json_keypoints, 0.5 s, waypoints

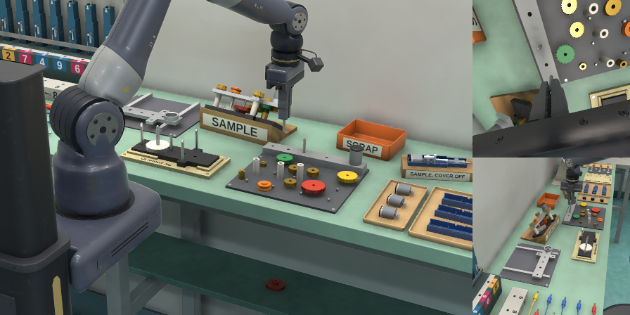R 510 -218 110, 0 -1 -100, -100 0 0, 4. Base. Camera -1055 -851 782, 82 39 -42, 44 -90 1
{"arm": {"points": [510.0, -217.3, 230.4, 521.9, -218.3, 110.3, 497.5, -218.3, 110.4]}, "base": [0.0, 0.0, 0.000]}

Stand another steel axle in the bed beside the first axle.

{"arm": {"points": [450.4, -125.2, 240.7, 459.8, -126.0, 120.6, 439.5, -126.0, 120.8]}, "base": [0.1, 0.0, 0.000]}
